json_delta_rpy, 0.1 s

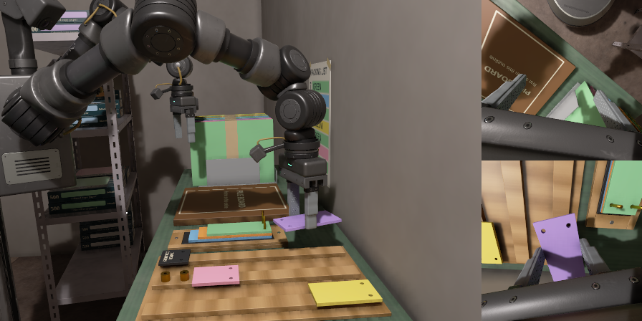R 508 -579 85, 0 0 -100, 13 99 0, 57. L 455 -48 192, 0 0 -100, 0 100 0, 110. Base. Camera 87 -1175 349, 43 88 -20, 89 -45 -4

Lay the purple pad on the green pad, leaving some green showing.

{"right": {"position": {"x": -3.4, "y": 2.8, "z": 0.2}, "rotation": {"roll": -0.1, "pitch": 0.1, "yaw": 9.0}, "grip": 0.43}}
